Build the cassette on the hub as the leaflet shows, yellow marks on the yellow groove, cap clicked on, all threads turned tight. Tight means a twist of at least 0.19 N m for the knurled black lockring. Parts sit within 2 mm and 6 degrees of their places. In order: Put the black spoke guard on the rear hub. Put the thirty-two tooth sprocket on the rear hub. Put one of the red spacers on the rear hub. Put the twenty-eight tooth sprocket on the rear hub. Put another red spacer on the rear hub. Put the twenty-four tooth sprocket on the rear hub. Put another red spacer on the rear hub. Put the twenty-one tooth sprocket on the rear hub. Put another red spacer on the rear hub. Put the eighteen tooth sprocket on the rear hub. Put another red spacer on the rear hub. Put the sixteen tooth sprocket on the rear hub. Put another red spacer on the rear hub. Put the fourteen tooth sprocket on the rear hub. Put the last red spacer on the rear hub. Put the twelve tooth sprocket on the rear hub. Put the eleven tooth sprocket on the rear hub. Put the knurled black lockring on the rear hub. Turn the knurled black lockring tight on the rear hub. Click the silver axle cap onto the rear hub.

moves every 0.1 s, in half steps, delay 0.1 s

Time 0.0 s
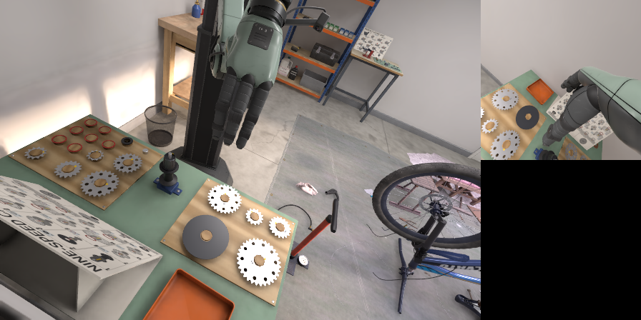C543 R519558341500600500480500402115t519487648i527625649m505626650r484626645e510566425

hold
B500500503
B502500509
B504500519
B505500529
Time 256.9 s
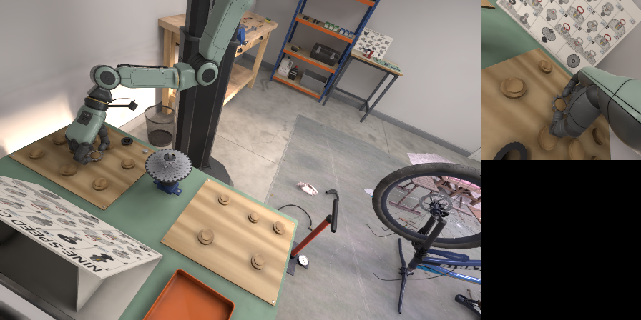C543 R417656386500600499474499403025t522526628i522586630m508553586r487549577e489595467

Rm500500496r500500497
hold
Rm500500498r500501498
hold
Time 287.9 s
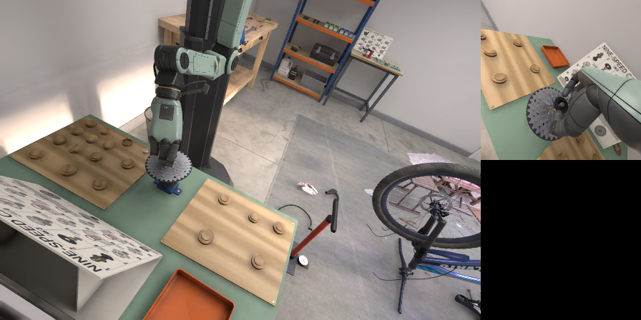C543 R481621369499600500523500403024t523527629i523586630m508552590r487548580e505582471

R500500500502426499500
R498500499502422499500
R498500499502416499500
R500500500502410499500
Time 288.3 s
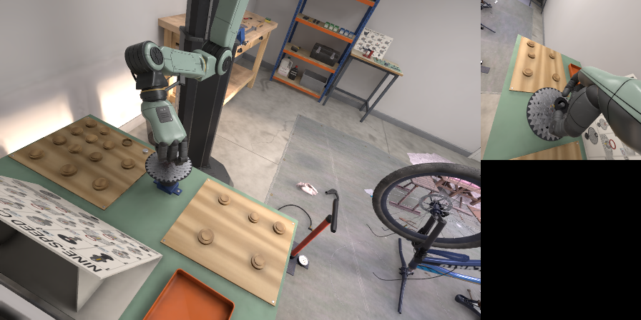C543 R480621369499600500567500426024t523527629i523586630m508552590r487548580e498579461

R500498500502408499500
R501498498502416499500
R501498498502448501500
hold
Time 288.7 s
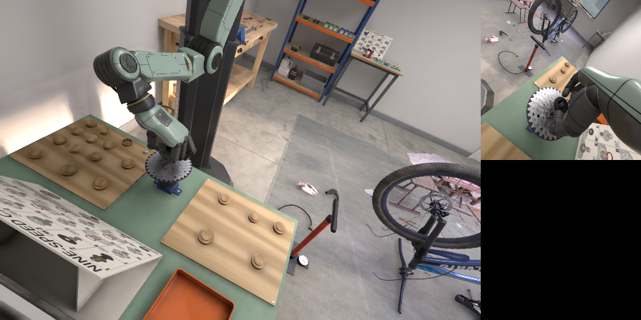C543 R480621368500600499599500489024t523527629i523586630m508552590r487548580e489571442

hold
hold
Rt500502500i500499500
Rt500505500i500495500
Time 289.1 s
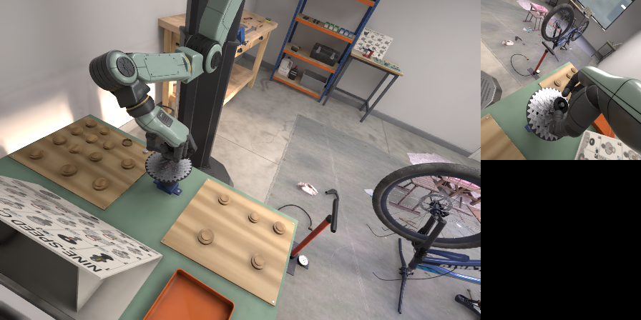C543 R480621369500600500600500492024t523527629i523586630m508552590r487548580e489571442

R500500500
Ri500495500
Ri501495500
Rt500497500i500499500
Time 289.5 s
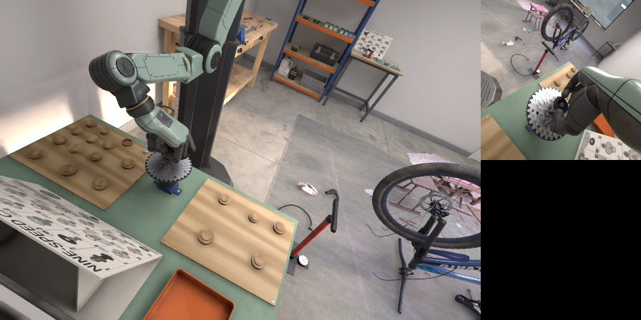C543 R480621369500600500600500491018t522531629i523582630m508552590r487548580e489571442

Rt500500499i500498499m500500499r500500499
Rt500503498i501495498m500499496r500500496
Rt500502499i500497499
Rt500504499i501495499m500500496r500500496
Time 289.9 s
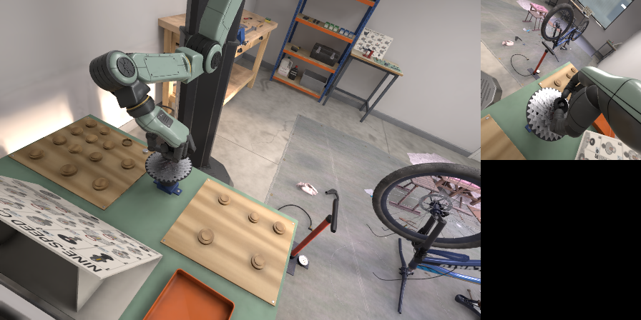C543 R480621369500600500600500491017t522530628i523581630m508552586r487548577e489571442

R500500500500502500500i501494498m500500496r500500497
R500500500500514500500t500505499i501493498m500500496r500500497
R499500502500532500500m500500496r500501497
R499502502500560500500t501506498i501492497m500500497r500501497
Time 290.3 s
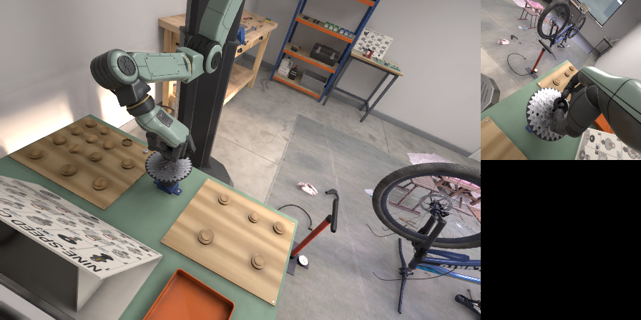C543 R480621369499600501598501479017t522531629i523581631m508552582r487549573e490573445

R499502502500582500500t501507498m500501497r500501497
R499502502498588499500
R499502502498588499500m500501497r500501498
R499502502498584499500
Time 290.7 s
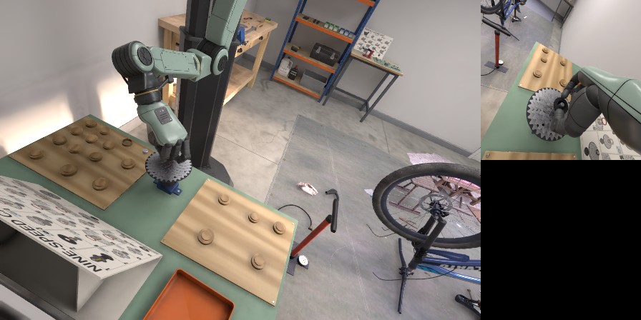C543 R480621369500600501572501430017t522531629i523581631m508553579r487550570e496578457

R499502502499576502500m500501498r500501498
R499502502499572502500
R499502502498568501500
R499500502498562499500
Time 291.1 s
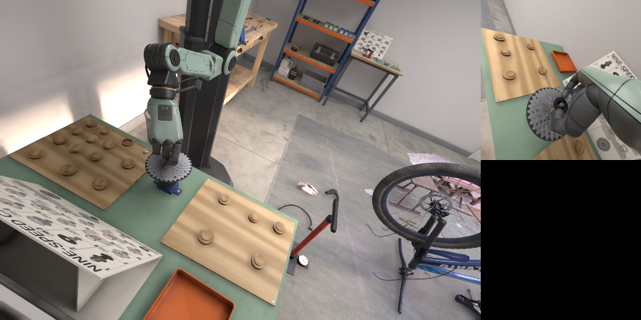C543 R480621369500600501522501402018t522531629i523581631m508554577r486551568e505582471

R499500502500560500500
R499502502499560502500
R501502502499558502500
R501500502499558502500
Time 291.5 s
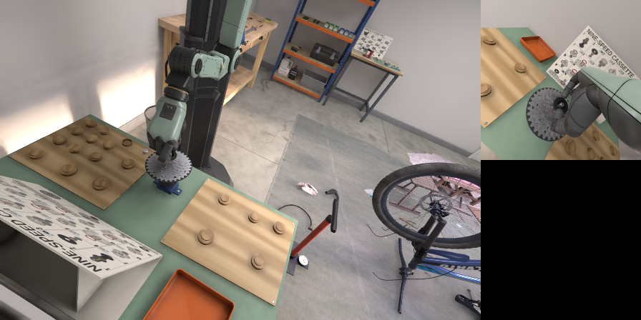C543 R480621369500600501476501403018t522531629i523581631m508554576r486551568e509582478

R499500502499558502500
R499502502500558500500
R501502502500560500500
R502500501500562500500
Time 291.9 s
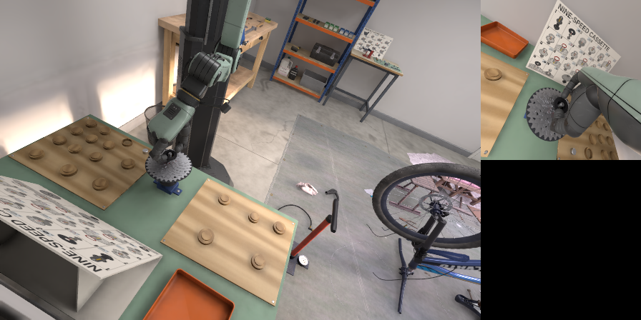C543 R480621369500600500431500427018t522531629i523581631m508554576r486551568e510582477

R502502501500562500500
R502502501502568501500
R502502501502574501500
R502502501502578501500
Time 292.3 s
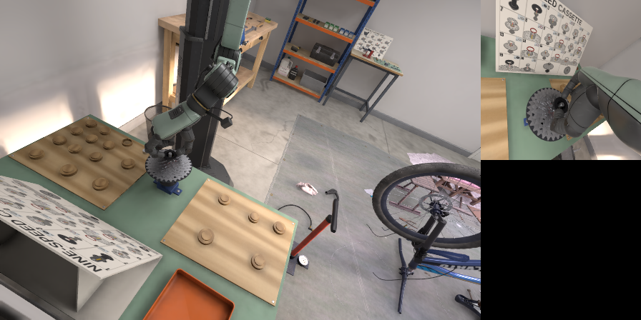C543 R480621369500600500404500472018t522531629i523581631m508554576r486551568e511581466

R502502501502582501500
R502500501502584501500
R502500501502558501500
R502500501502522501500
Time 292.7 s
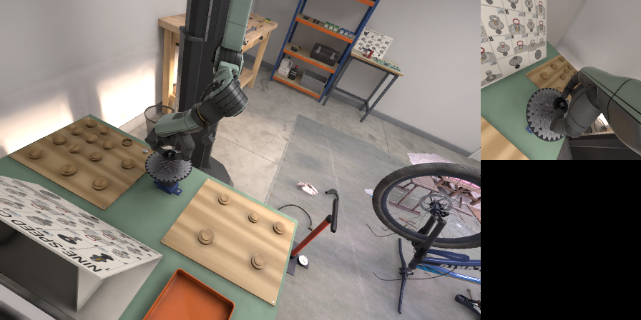C543 R480621369499600500404499527018t522531629i523581631m508554576r486551568e511577449

R501500502501504498500
hold
R500500500500500500500
hold
hold
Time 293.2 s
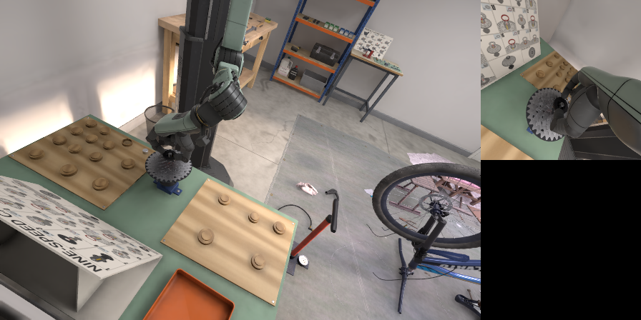C543 R480621369500600500404500529018t522531629i523581631m508554576r486551568e511576449

hold
Rm500500499r500501499
Rt501503499i501496499
Rt500499500i500501500m500500501r500499500
Rm500500501r500499501
hold
Rt500498500i500502500
Rt500498500i500502500
Rt500496500i499504500m500499502r500499502
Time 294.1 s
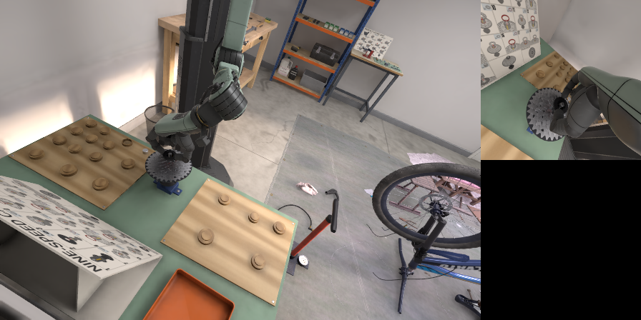C543 R480621369500600500404500529021t523529629i523583631m508554577r486551568e511576449

Rm500499506r500499506
Rt500498500m500500507r500498507
Rm500500507r500499507
R502500501500490500500m500500507r500499506
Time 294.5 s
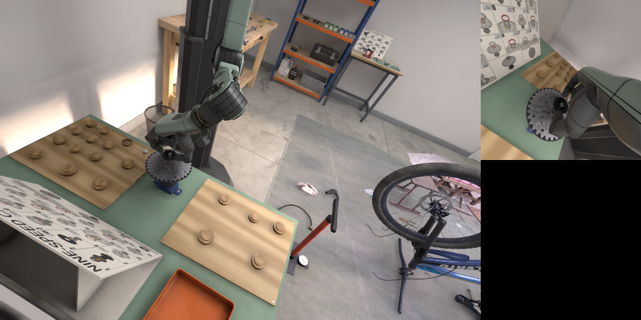C543 R480621369500600500404500529025t523526629i522586631m508553584r487548575e511576449

R502500501500476500500i500500499
R499502502500454500500
R499500502500430500500m500500501r500500501
R499500502500418500500
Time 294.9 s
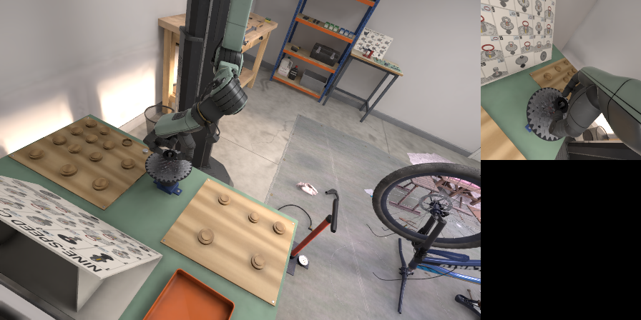C543 R480621369500600501400500503024t523526629i522586630m508553589r487548579e511578454

R500500500498420499500m500500501
R500500500498424499500
R500500500498428499500
R500500500498434499500
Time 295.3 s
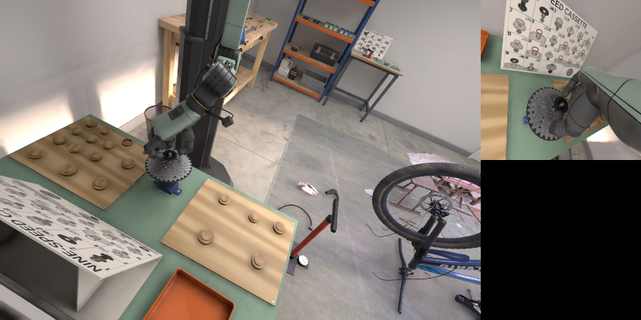C543 R480621369500600501420501440024t523526629i522586630m508553590r487548579e510582473

R499500502498440499500
R499500502498440499500
R500500500498440499500
R500500500499442498500
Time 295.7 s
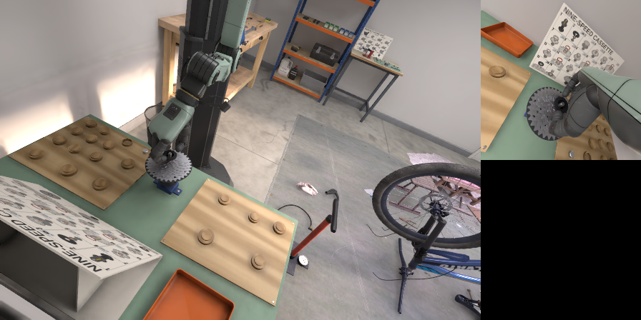C543 R481621369499600501456501410024t523526629i522586630m508553590r487548579e510582479

R500498500499444498500
R498498499498442499500
R498500499500440500500
R500502500501440498500
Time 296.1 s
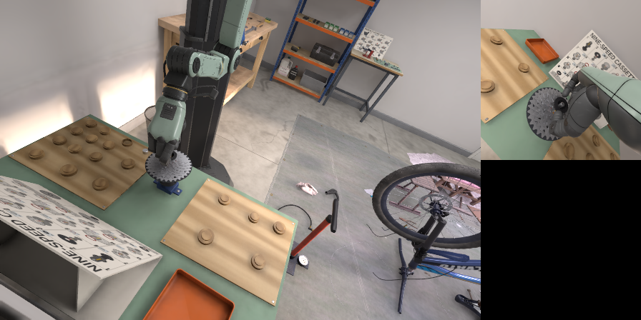C543 R480621369499600500500500400024t523526629i522586630m508553590r487548579e508582476

R500500500501440498500
R498500499501434498500
R498500499501428498500
R500500500502426499500
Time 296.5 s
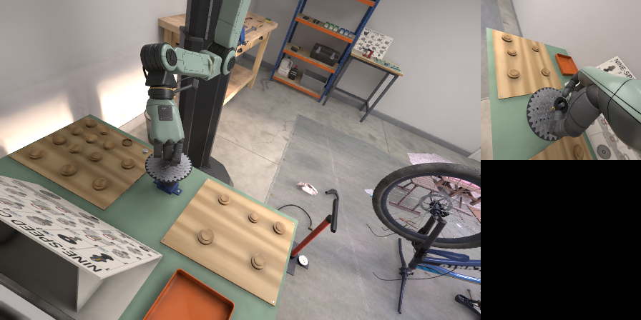C543 R480621369500600500542500409024t523526629i522586630m508553590r487548579e504581470

R500500500502418501500
R500500500502412499500
R500500500502410499500
R500500500502410499500
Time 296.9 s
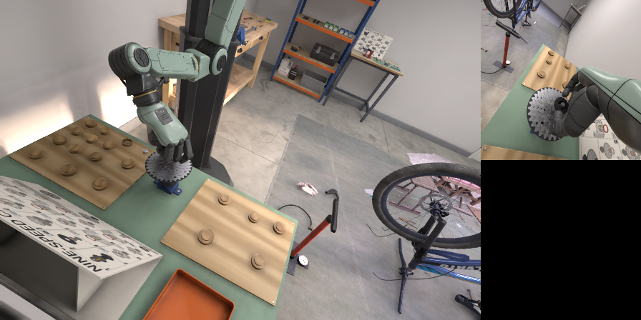C543 R480622369499600499592500461024t523526629i522586630m508553590r487548579e492575451

R500498500502430499500
R500496500502466499500
R502498501
hold
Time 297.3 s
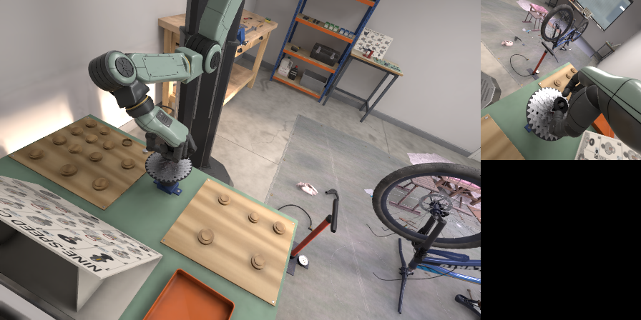C543 R480621369501600500600499492024t523526629i522586630m508553590r487548579e489571442

hold
Rt500504499i501497500
Rt500505499i501495500
Rt500505500
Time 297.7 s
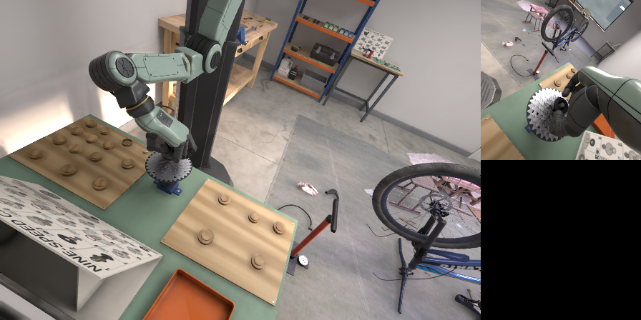C543 R481621369501600500600500492020t523529628i523584630m508553590r487548579e489571442

Rt500501500i500495500
Rt500498500i499500500
Rt500501499i500497499m500500499r500500499
Rt500502499m500499496r500500497
Rt500503499i501496499r500500496
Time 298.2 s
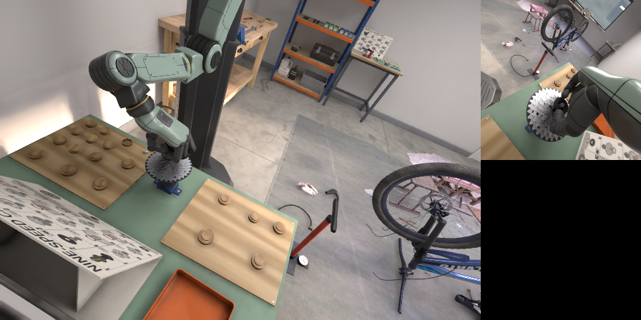C543 R481621369500600500600500492019t523529628i523581630m508553589r487548579e489571442

Rt500504499i501495499m500500496
Rt500504499m500500496r500500497
R500500500499508502500t500505498i501493498m500500496r500500497
R500502500499522502500t500506498m500500496r500500497
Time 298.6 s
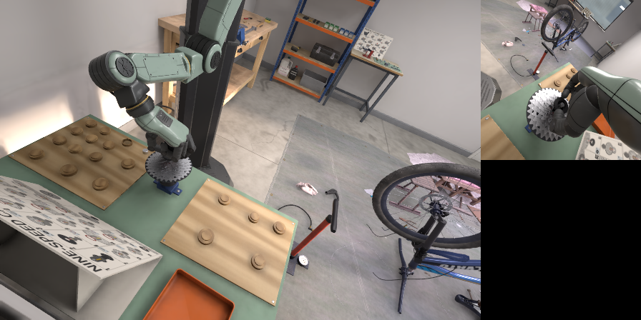C543 R481621369500600500600500492019t523530629i523581631m508552584r487548575e489571442

R500502500500544500500t501507497i501492497m500500496r500501497
R500502500500572500500m500500496r500501497
R500502500500588500500t501508497i501491497r500501497
R500502500500590500500m500501497r500501497
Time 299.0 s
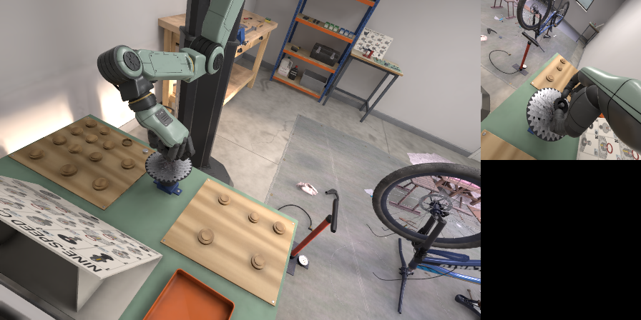C543 R481621369500600501587501451018t522530629i523581630m508552579r487549571e494577455

R499502502499586502500r500501498
R499502502498580501500r500502498
R498502501498574501500
R498502501499570502500
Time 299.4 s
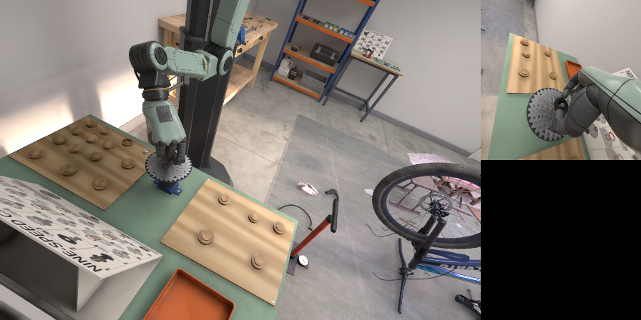C543 R481621369500600501541501409018t522530629i523581631m508553576r487551568e504581469

R498502501499566502500
R499502502498562501500
R499502502498560501500
R499500502500558500500
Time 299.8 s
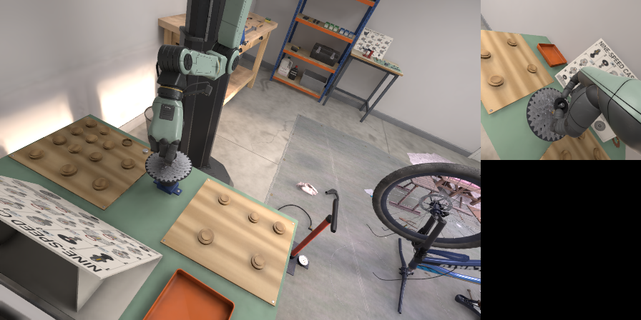C543 R481621369500600500499500400018t522530629i523581631m508553576r487552567e508582476

R499502502500558500500
R499502502499558502500
R499502502499558502500
R499502502500560500500
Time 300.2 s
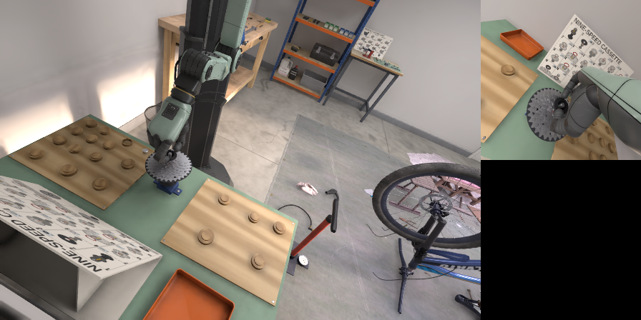C543 R481621368500600500456500410018t522530629i523581631m508553576r487552567e510582479

R499502502502562501500
R499502502502564501500
R499502502500566500500
R501502504500570500500
